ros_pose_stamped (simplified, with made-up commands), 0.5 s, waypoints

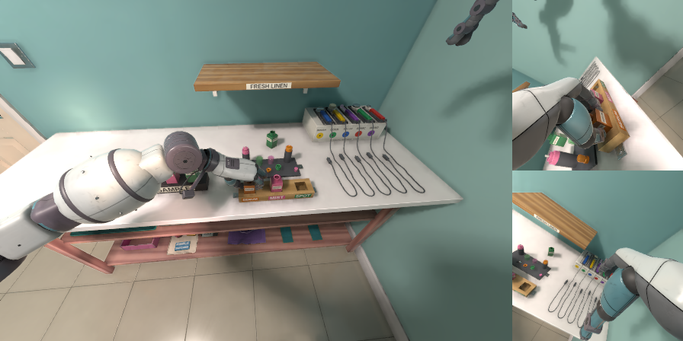R 554 -463 464, 0 0 -100, 100 0 0, 119, tips 21 -14 152, 30 130 154, 6 130 155. L 609 -19 60, 31 -21 -93, 6 98 -20, 33, tips 20 -32 153, 33 -84 154, 8 -85 154. Base. Head -5 45. Camera 226 -7 514, 70 -7 -71, -10 -100 0
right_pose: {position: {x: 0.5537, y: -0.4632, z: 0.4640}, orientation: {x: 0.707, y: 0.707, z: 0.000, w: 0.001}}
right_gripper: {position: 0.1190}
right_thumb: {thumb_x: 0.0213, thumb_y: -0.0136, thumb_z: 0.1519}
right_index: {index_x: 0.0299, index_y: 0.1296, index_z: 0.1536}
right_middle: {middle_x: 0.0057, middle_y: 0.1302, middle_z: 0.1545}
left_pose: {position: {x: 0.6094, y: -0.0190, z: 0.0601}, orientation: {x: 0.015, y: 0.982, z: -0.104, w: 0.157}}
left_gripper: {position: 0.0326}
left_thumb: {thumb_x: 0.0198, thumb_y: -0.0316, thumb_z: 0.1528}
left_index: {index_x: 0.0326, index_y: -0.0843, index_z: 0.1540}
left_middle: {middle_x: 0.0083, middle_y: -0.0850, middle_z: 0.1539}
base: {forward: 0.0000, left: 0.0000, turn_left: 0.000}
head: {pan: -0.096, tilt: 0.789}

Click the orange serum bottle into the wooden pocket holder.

right_pose: {position: {x: 0.5562, y: -0.4636, z: 0.4634}, orientation: {x: 0.707, y: 0.707, z: 0.000, w: 0.000}}
left_pose: {position: {x: 0.6093, y: -0.0191, z: 0.0600}, orientation: {x: 0.018, y: 0.983, z: -0.101, w: 0.152}}
left_gripper: {position: 0.0372}
left_thumb: {thumb_x: 0.0195, thumb_y: -0.0286, thumb_z: 0.1529}
left_index: {index_x: 0.0327, index_y: -0.0864, index_z: 0.1543}
left_middle: {middle_x: 0.0084, middle_y: -0.0876, middle_z: 0.1541}
base: {forward: 0.0000, left: 0.0001, turn_left: 0.000}
